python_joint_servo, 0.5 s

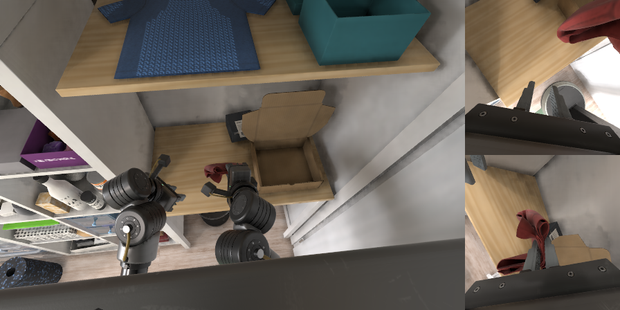R joints -4 -7 -55 125 76 -49 -127, 442 -31 252, 80 16 -58, 60 -11 79, 10. L joints -5 -5 -16 126 32 -103 -62, 413 135 189, 29 -31 -91, -73 -69 0, 32. Torso joints 941. Base. Head -6 57. Camera 140 -8 824, 53 -5 -85, -10 -99 0
right.servo_j([-0.062, -0.119, -0.967, 2.174, 1.329, -0.856, -2.210])
right.gripper.move(0.010)
left.servo_j([-0.087, -0.085, -0.284, 2.207, 0.558, -1.796, -1.082])
left.gripper.move(0.032)
torso.move(0.941)
base.move(0.000, 0.000, 0.000)
head.move(-0.100, 1.000)

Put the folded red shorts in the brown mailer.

right.servo_j([-0.006, -0.123, -0.868, 2.127, 1.219, -0.926, -2.144])
right.gripper.move(0.006)
left.servo_j([-0.087, -0.086, -0.280, 2.207, 0.560, -1.797, -1.088])
head.move(-0.103, 1.001)
